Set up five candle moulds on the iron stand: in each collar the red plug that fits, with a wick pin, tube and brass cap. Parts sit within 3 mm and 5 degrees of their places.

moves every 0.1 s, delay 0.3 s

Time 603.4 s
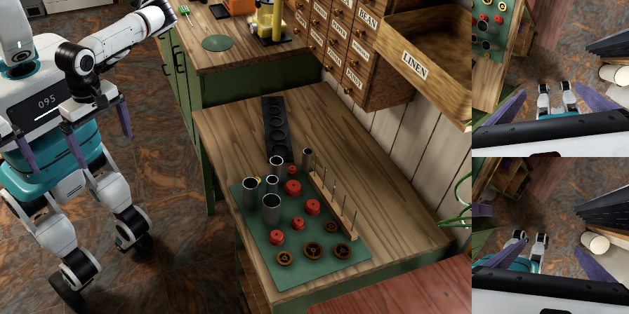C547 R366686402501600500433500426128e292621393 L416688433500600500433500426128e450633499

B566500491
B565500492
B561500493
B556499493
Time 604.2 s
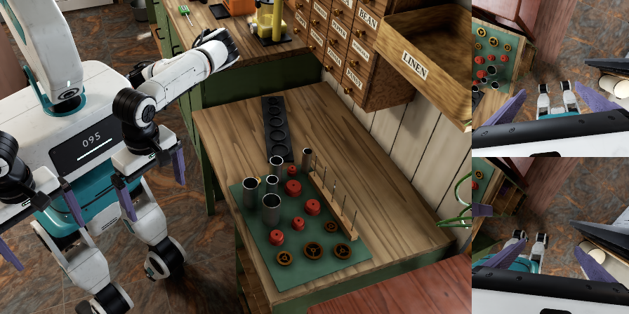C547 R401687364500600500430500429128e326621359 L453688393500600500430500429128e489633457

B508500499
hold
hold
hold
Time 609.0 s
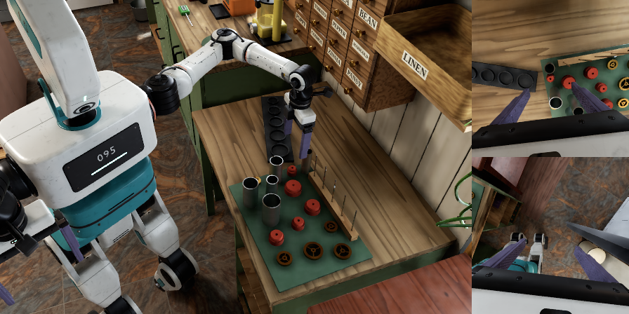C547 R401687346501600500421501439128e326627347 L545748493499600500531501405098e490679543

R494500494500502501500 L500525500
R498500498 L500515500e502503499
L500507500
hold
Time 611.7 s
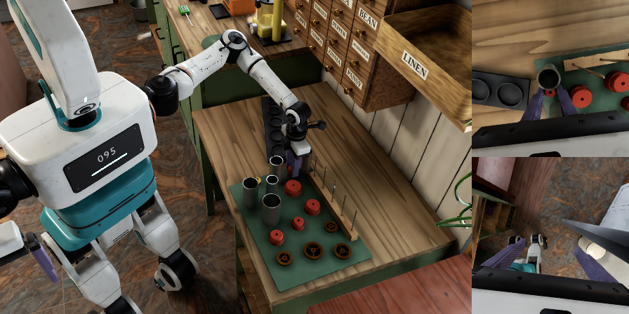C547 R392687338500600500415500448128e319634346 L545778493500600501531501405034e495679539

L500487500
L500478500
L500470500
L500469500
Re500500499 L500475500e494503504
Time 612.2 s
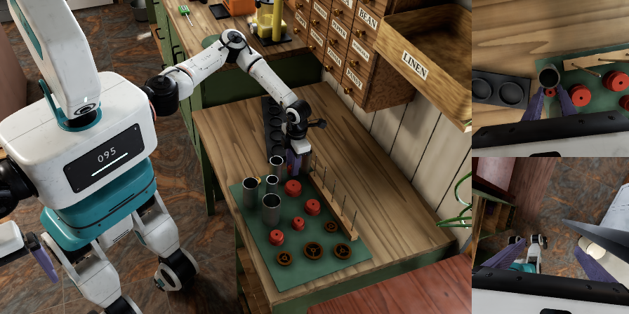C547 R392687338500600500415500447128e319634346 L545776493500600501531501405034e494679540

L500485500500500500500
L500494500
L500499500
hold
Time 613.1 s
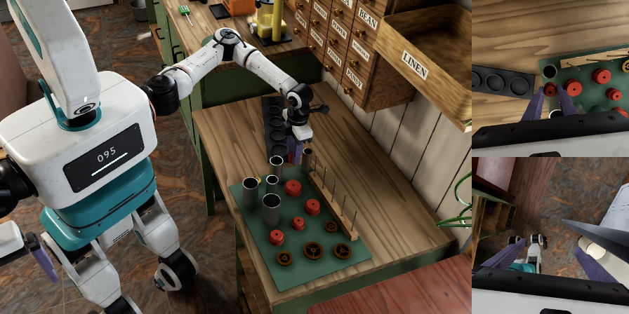C547 R392687338500600501415500448128e319634346 L545762493500600500531500405034e490680543

L495503545500489500500e475500514
L494504549500489500500e474501513
L494504550500489500500e476500511
L494504550501489500500e479499509
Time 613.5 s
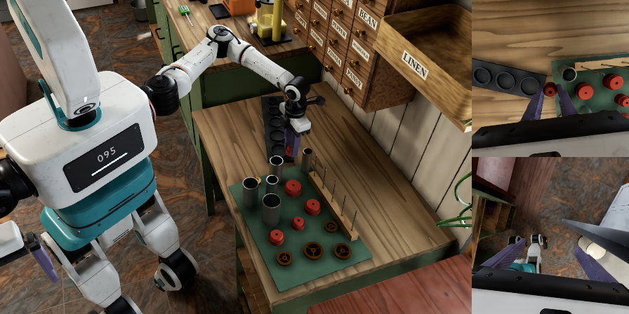C547 R392687338500600501415500447128e319634346 L544763505500600500540500408034e484679547

L495504550501489500500e482500507
L495504551501488500500e484503504
L494504551500488500500
L494504550500489500500
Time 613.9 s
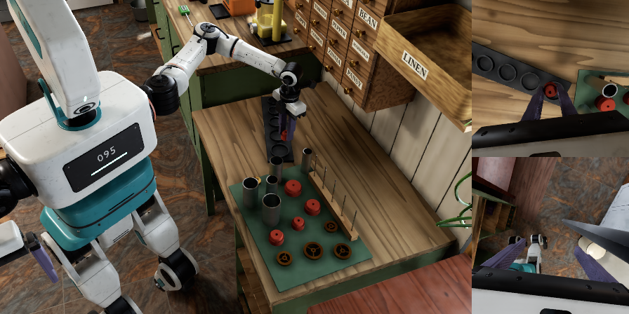C547 R392687338500600501415500447128e319634346 L542765527500600500555500416034e473679552

L494504551501489500500
L495504551501489500500
L495504551501489499500e498505500
L495504550501488499500e501507499
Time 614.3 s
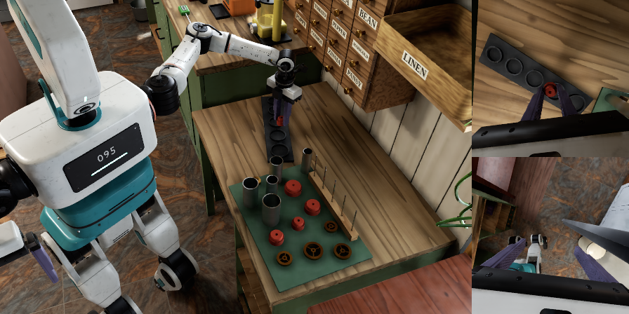C547 R392687338500600501415500447128e319634346 L540766549500600500569500427034e467680554

L494504549501488500500e508508498
L495504546501490500500
L496503539501492500500
L497502532501493500500
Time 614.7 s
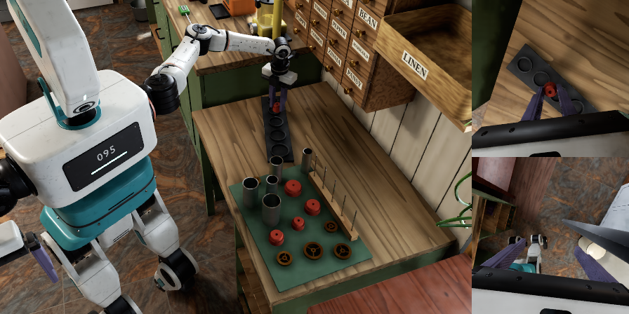C547 R392686338500600501415500447128e319634346 L538768572500600500580500440034e467682554

L498502523501495500500
L499501515501496500500
L499501508
L500500502
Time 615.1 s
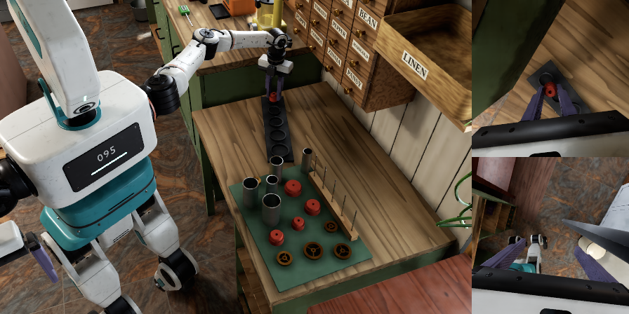C547 R392687338500600501415500448128e319634346 L536770589500600500587500452034e473685552

hold
hold
L502506500
L503512500
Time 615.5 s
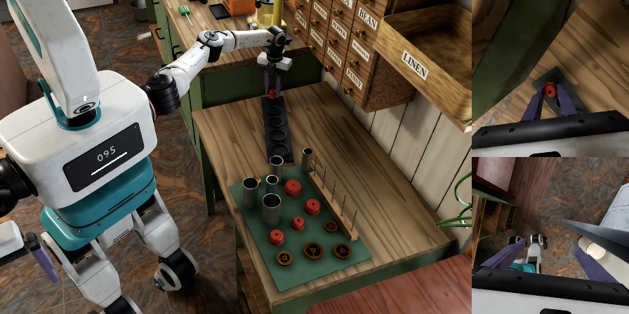C547 R392687338500600500415500448128e319634346 L536770593500600500589500455034e476686550

L502512499500496500500
L500510499500492500500
L500509500500491500500
L501509500500492499500
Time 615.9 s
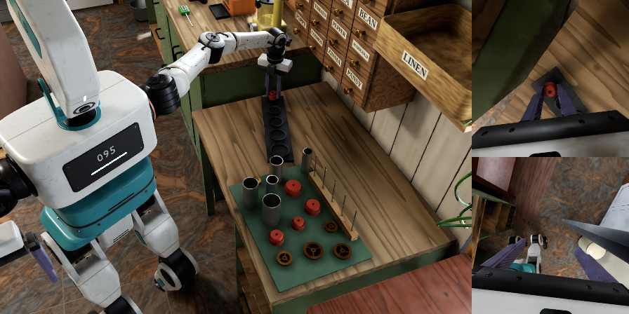C547 R392687338500600501415500448128e319634346 L536773593500600500589500455034e478687550

L500506501500495500500
hold
hold
L500504501500500500515
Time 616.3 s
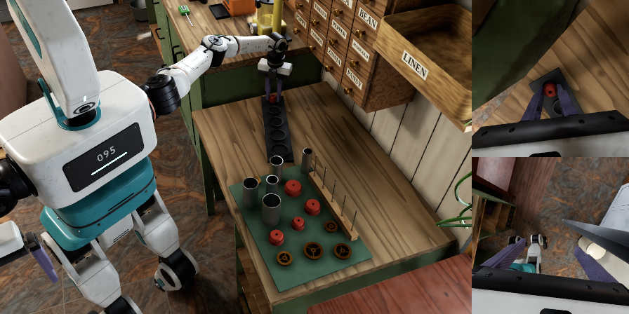C547 R392687338500600501415500447128e319634346 L536777593500600500594500466034e479689549

hold
hold
hold
hold
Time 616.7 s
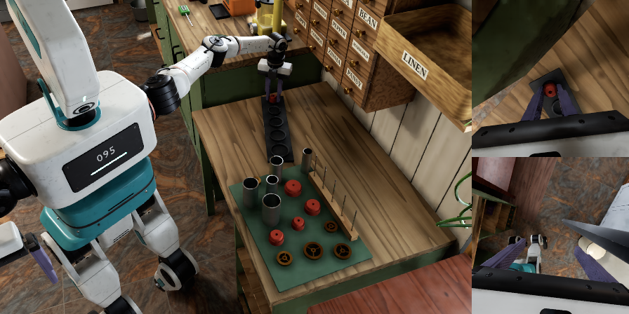C547 R392687338500600501415500448128e319634346 L536777593500600500595500467034e480689548

L500502499
hold
hold
hold
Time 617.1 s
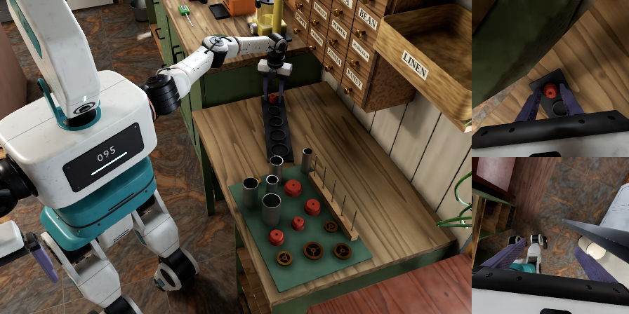C547 R392687338500600500415500447128e319634346 L536778593500600500595500467049e480690548

L500491500500500500506
L500481500
L500476496
L500476489500501500500
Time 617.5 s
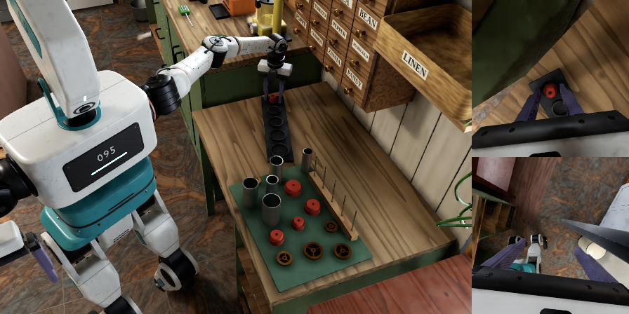C547 R392687338500600500415500448128e319634346 L536777593500600500595500467049e479690548

L501481476500502500500e479488509
L503487463500503500500
L504491452500503500500
L503492447499504500500
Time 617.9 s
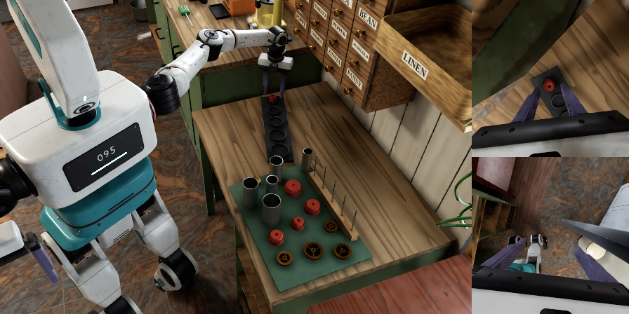C547 R392687338500600500415500448128e319634346 L536768591500600500594500467055e475683551

L504492446499504500500
L504492445499504500500e495494501
L504493445499504500500e500497500
L503493445499504500500e504498499
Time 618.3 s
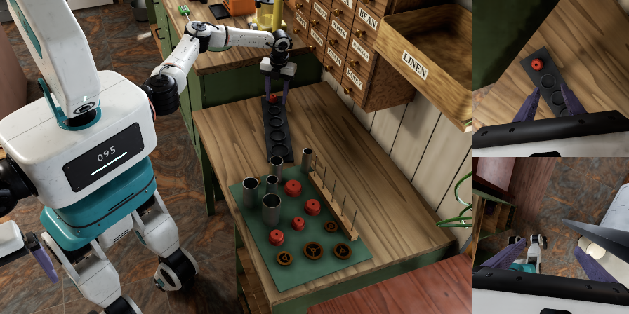C547 R392687338500600500415500448128e319634346 L537763572500600501593500462055e466678554

L504492445499504500500e509500498
L504492446499504501500
L504492446499504501500
L503493446499504500500
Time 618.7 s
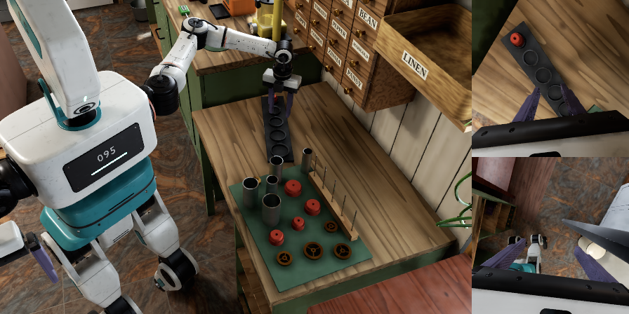C547 R392687338500600500415500448128e319634346 L538760548501600501590500457055e465676554

L503492445499504500500
L504492445499504500500e523505492
L504493446499504500500
L504494446499504500500
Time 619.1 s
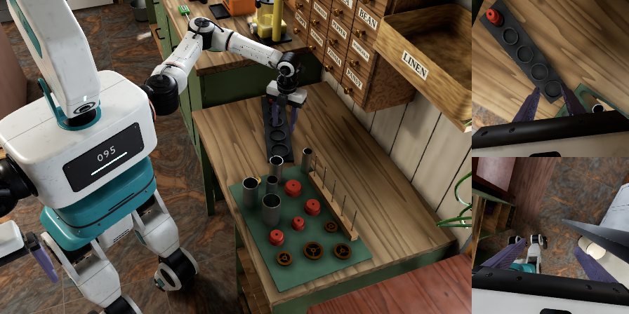C547 R392687338500600500415500448128e319634346 L540756524500600501587500451055e471675552

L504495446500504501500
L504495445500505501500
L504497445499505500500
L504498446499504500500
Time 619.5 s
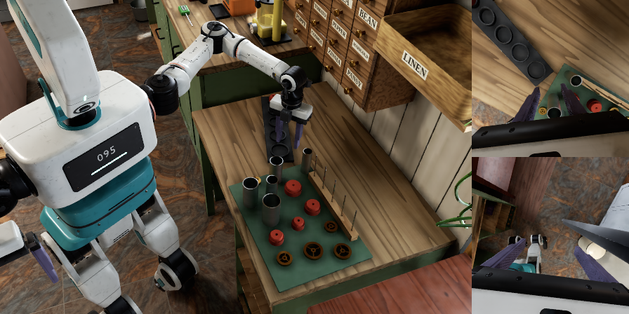C547 R392687338500600500415500448128e319634346 L541753500501600501584500446055e483676547

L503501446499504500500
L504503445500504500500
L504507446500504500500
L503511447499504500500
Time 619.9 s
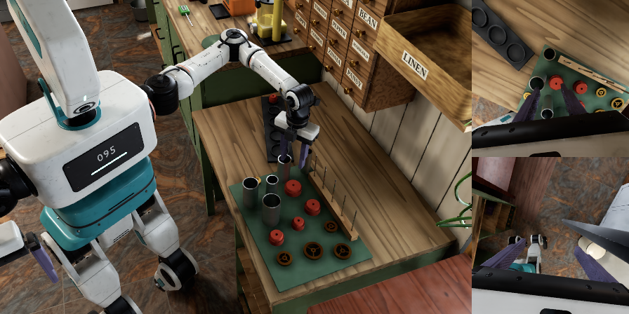C547 R392687338500600500415500447128e319634346 L542751476500600501580501441055e498678537

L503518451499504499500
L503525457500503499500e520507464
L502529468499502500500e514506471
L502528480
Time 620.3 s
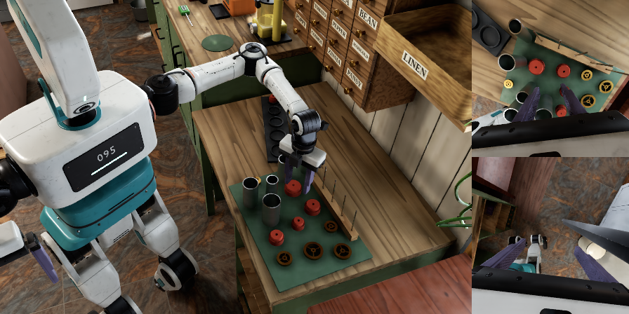C547 R392687338500600500415500447128e319634346 L543754453499600501577501436055e512681520

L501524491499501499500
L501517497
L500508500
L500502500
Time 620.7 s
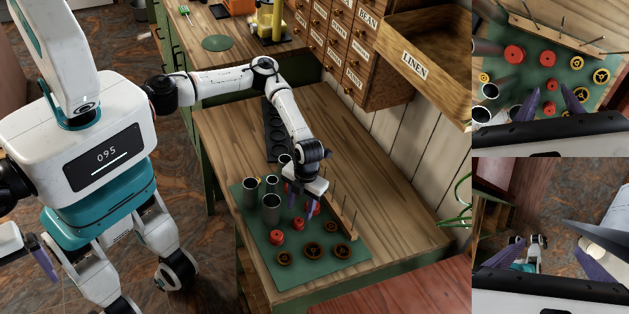C547 R392687338500600500415500448128e319634346 L544766438499600501575501434055e518684507

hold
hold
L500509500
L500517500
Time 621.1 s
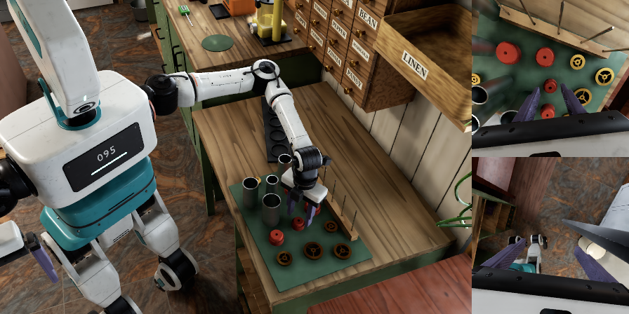C547 R392687338500600500415500448128e319634346 L544770437500600500574500433055e519686506

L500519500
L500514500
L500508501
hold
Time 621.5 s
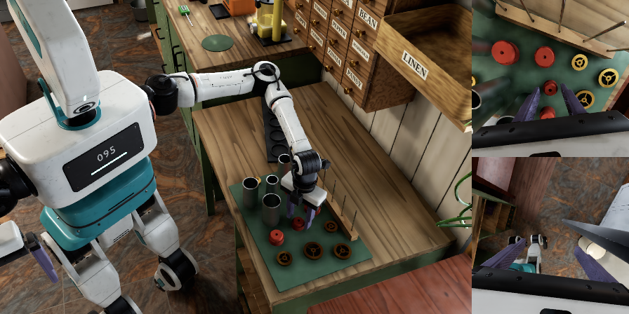C547 R392687338500600501415500448128e319634346 L544775437500600500574500433055e519687505

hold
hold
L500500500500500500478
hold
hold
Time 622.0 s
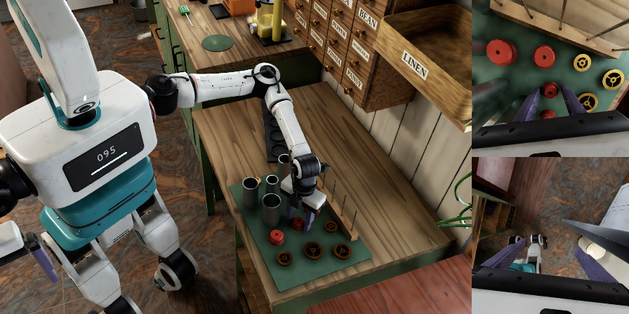C547 R392687338500600501415500448128e319634346 L544778438500600500574500433055e519688505

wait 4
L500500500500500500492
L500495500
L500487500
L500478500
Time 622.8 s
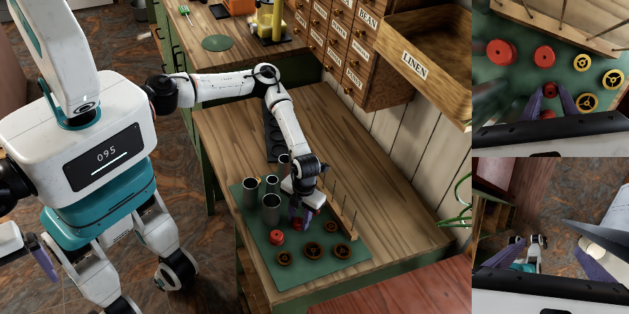C547 R392687338500600500415500448128e319634346 L544778438500600500574500433039e519688505

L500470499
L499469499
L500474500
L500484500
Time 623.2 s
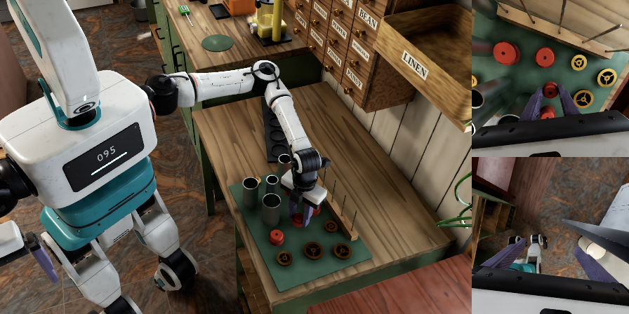C547 R392687338500600501415500447128e319634346 L544771438501600500574500433039e519686506

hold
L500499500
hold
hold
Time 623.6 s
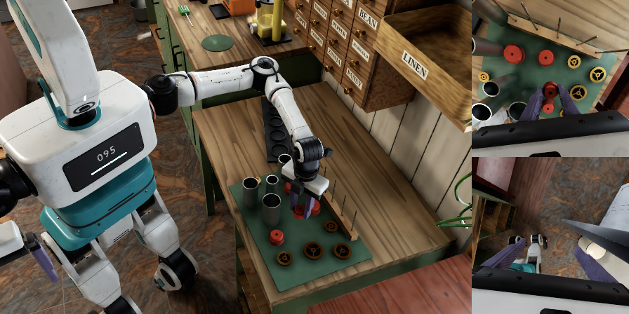C547 R392687338500600501415500448128e319634346 L544762438500600500574500433039e518684507

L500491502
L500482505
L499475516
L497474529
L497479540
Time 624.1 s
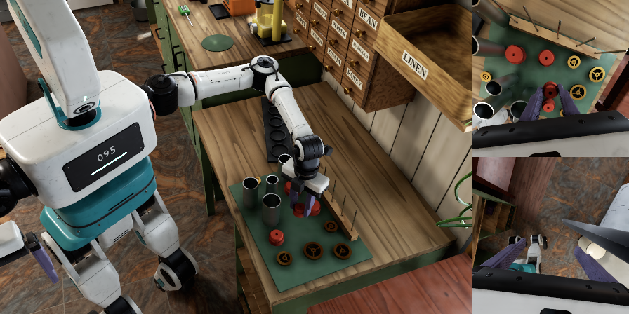C547 R392687338500600501415500448128e319634346 L544759438500600500574500433039e518683508

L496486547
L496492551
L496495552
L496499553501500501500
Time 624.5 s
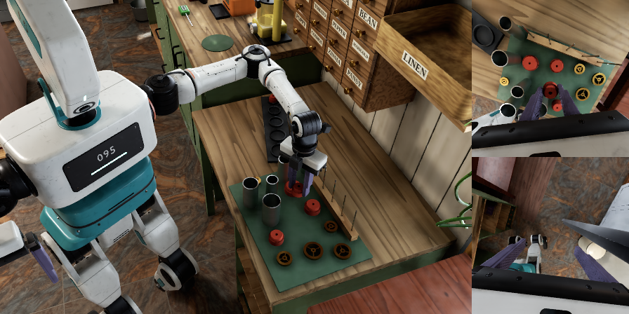C547 R392687338500600501415500447128e319634346 L543750452501600500574499433039e513680519

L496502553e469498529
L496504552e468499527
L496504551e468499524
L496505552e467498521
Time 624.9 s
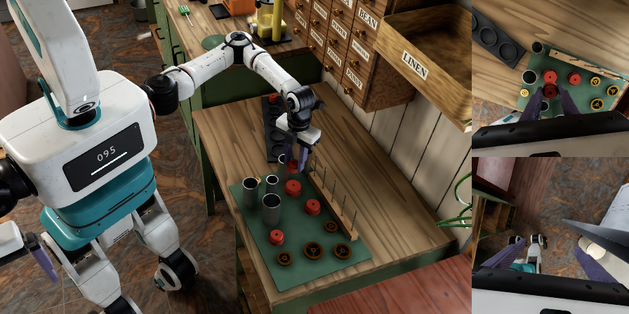C547 R392687338500600501415500448128e319634346 L542748475500600500574500433039e500678535

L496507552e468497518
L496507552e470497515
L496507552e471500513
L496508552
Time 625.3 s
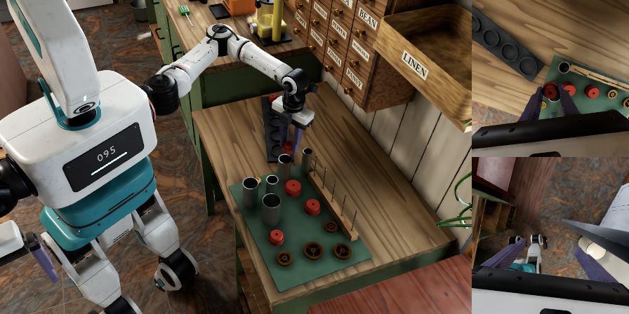C547 R392687338500600500415500448128e319634346 L540750498500600500574500433039e486677546

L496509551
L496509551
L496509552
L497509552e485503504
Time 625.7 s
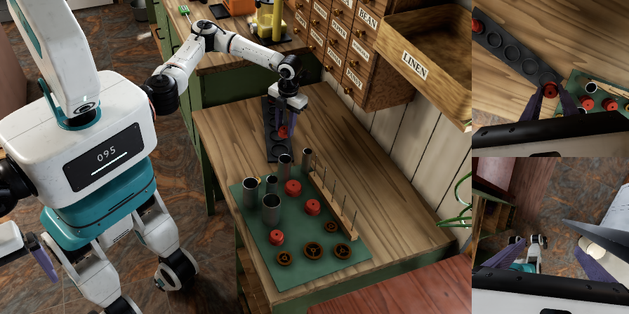C547 R392687338500600501415500448128e319634346 L539754520500600500574500433039e473677552

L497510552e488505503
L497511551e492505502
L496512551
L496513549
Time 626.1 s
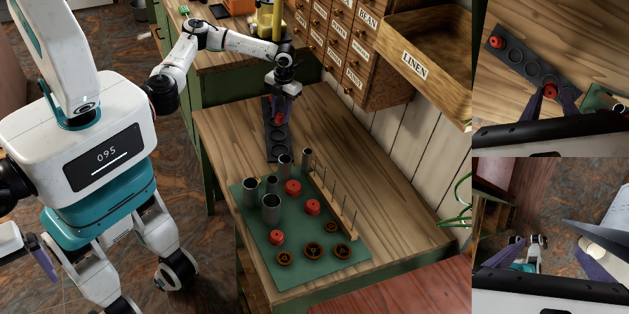C547 R392687338500600501415500448128e319634346 L538758543500600500574500433039e466677554

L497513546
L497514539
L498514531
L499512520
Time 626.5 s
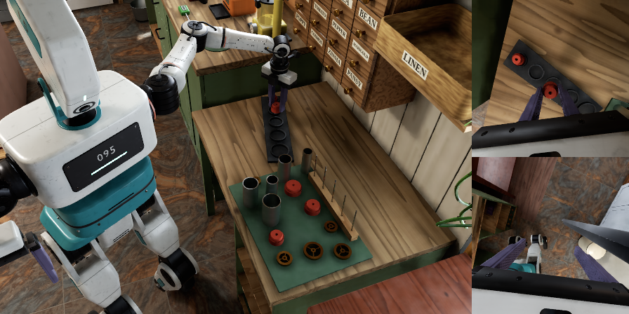C547 R392687338500600501415500448128e319634346 L537763565500600500574500433039e464679555

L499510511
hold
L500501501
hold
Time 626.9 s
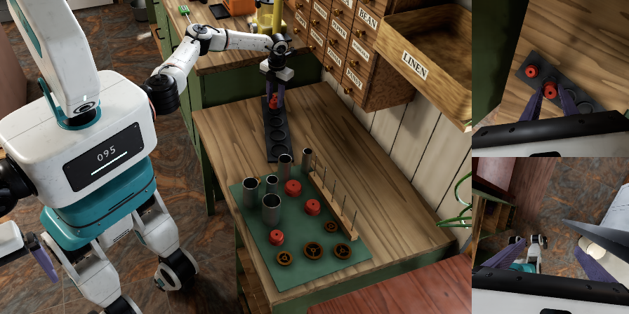C547 R392687338500600501415500448128e319634346 L536769576500600500574500433039e467681554

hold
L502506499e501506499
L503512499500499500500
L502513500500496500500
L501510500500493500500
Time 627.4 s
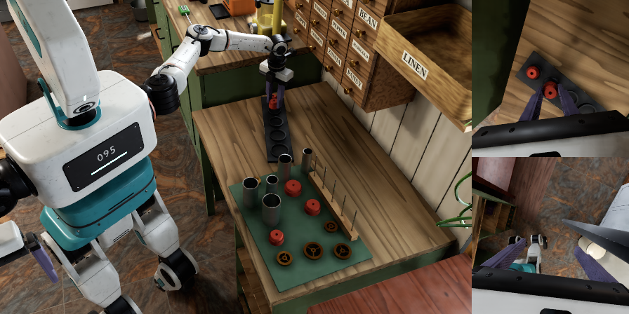C547 R392687338500600501415500448128e319634346 L536770577500600500574500433039e467682554

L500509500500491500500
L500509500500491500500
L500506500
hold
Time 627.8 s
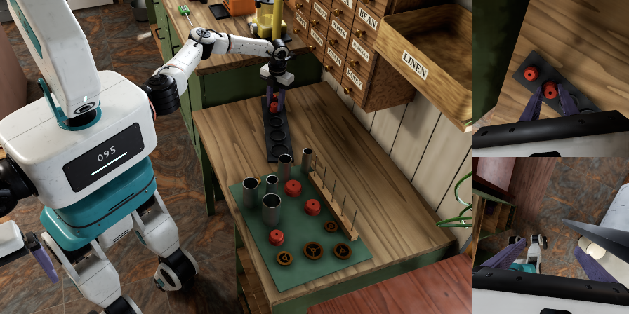C547 R392687338500600500415500447128e319634346 L537775577500600500578500437039e469685553

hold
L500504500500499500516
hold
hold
